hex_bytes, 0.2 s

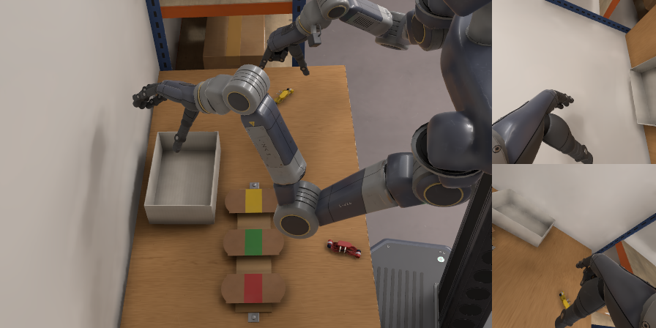R 38 1063 1216, 0 100 0, -98 0 19, 72, tips 15 -12 123, 15 106 124, 6 43 74, -10 40 66, -22 39 60. L -214 887 864, -60 78 -18, 54 23 -81, 96, tips 15 12 123, 21 -106 124, 4 -106 125, -13 -107 122, -28 -104 102. Base. Camera 1993, -4 76 65, 100 5 0

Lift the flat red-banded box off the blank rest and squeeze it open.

8008008008008008004158008008008008008008008008008008008008008008008348EF9337BD7BC9FE000800800800800800800800800800800800800800800800800800800
